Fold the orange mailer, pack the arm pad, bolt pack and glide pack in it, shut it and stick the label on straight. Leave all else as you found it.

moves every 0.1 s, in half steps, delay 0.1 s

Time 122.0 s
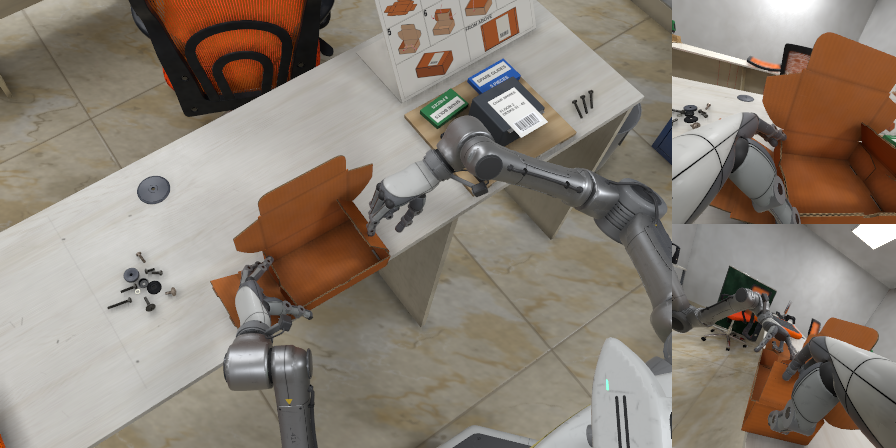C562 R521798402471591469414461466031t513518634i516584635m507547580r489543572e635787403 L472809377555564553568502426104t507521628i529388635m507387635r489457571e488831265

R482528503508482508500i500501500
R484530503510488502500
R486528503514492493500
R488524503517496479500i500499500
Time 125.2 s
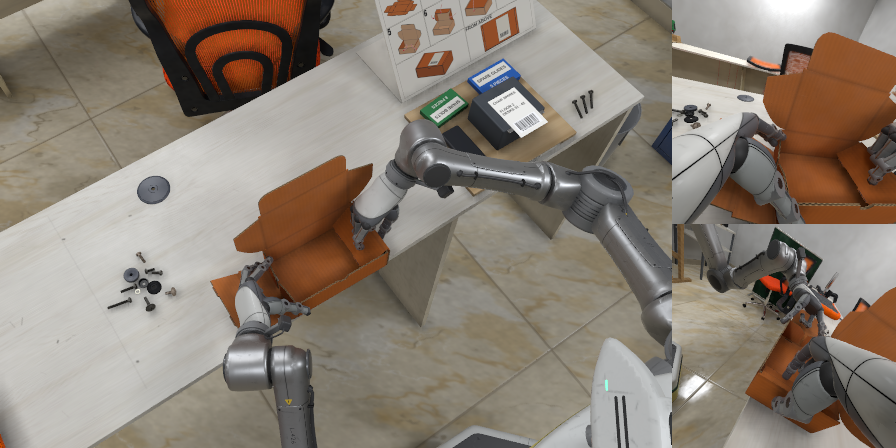C562 R517812404500599489415494447013t516537634i516585635m507547580r489543572e620779406 L472809377555564553568502426104t509512632i528388635m507387635r489457571e488831265

R502504500502500498500t501503500i500500501
R504504500504500498500t500504498i500494500r500500499
Rt500505498i500492499m500500498r500500498
R502504500502500496500t500504498i501491499r500500497
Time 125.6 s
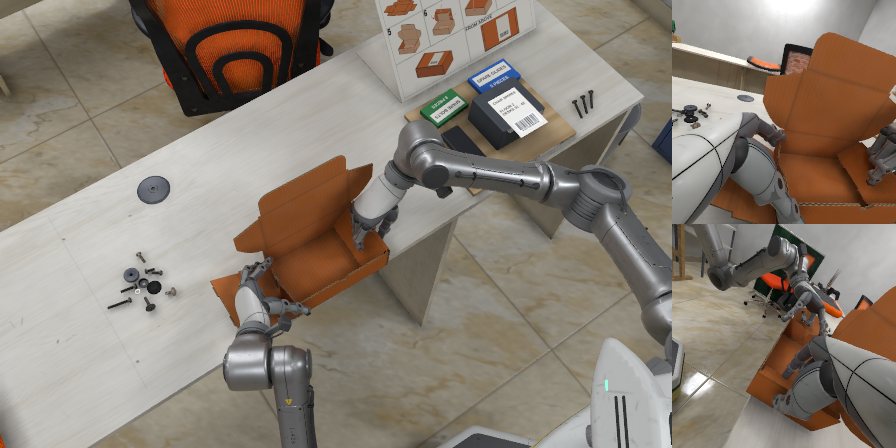C562 R517812404501600491415496447010t517540634i516585636m507547580r489543571e620778406 L472809377555564553568502426104t509512632i528388635m507387635r489457571e488831265

R502504500t500504499m500500497
R502502500502500498500t500504499
R502502500502500498500t500505499r500501499
R502502500502500498500t500506498i501492499m500500499r500501499
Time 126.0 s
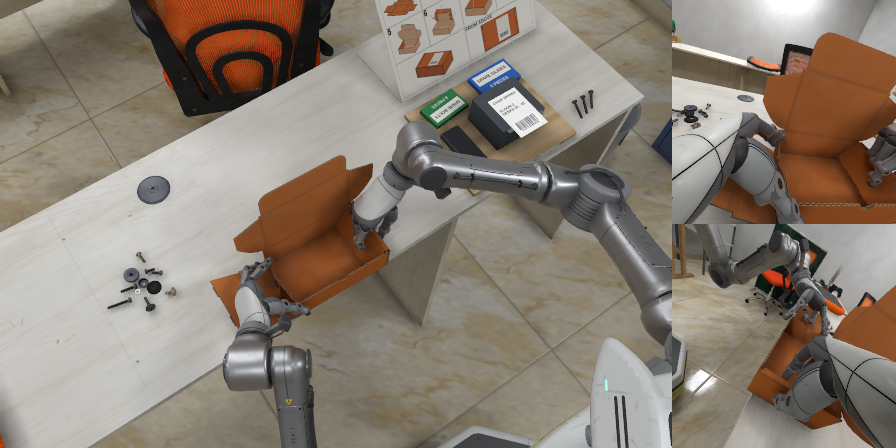C562 R517813405504600492415499447007t517541633i517582635m507547577r489543569e619778406 L472809377555564553568502426104t509512632i528388635m507387635r489457571e488831265

Rt500507498i501490499m500500499r500501498
Rt500508498i501490499m500500498
Rt500509497i501489498
Rt500511497i500489498r500500499
